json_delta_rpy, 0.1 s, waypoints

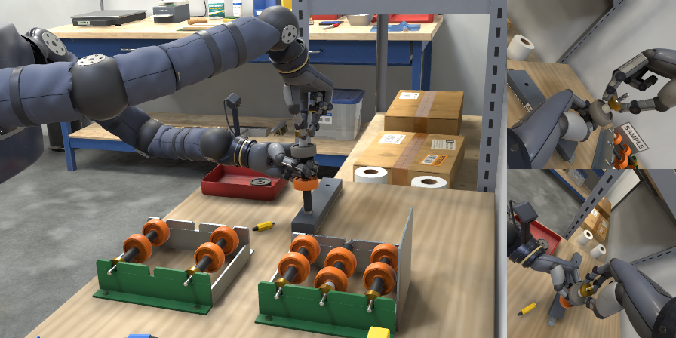R 673 82 188, 7 -8 -99, 33 94 -6, 11, tips 11 32 122, 28 62 126, 5 54 123, -10 41 57, -21 41 52. L 674 67 118, 56 -83 -8, -82 -56 11, 0, tips 15 -45 122, 24 -52 125, 6 -52 124, -10 -43 56, -22 -41 51. Base. Camera 805 -1070 523, -19 92 -33, 98 18 -4

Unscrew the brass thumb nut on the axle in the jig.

{"right": {"position": {"x": -5.2, "y": 0.7, "z": 1.9}, "rotation": {"roll": -0.5, "pitch": 0.1, "yaw": 0.6}, "grip": 0.00, "thumb": {"thumb_x": 6.6, "thumb_y": 25.2, "thumb_z": -9.0}, "index": {"index_x": -8.5, "index_y": -25.8, "index_z": -9.8}, "middle": {"middle_x": 0.1, "middle_y": -11.7, "middle_z": -4.2}, "ring": {"ring_x": 0.0, "ring_y": 2.2, "ring_z": -1.3}, "little": {"little_x": 0.5, "little_y": 0.0, "little_z": -0.2}}, "left": {"position": {"x": -7.1, "y": 13.0, "z": -3.4}, "rotation": {"roll": 0.4, "pitch": 0.5, "yaw": 0.9}, "thumb": {"thumb_x": 5.9, "thumb_y": -35.7, "thumb_z": -23.0}, "index": {"index_x": -6.1, "index_y": 21.8, "index_z": -11.5}, "middle": {"middle_x": -0.9, "middle_y": 16.4, "middle_z": -10.6}, "ring": {"ring_x": -0.1, "ring_y": -0.1, "ring_z": -0.2}, "little": {"little_x": 0.3, "little_y": 0.0, "little_z": -0.1}}, "base": {"forward": -0.1, "left": 0.0, "turn_left": 0.0}}
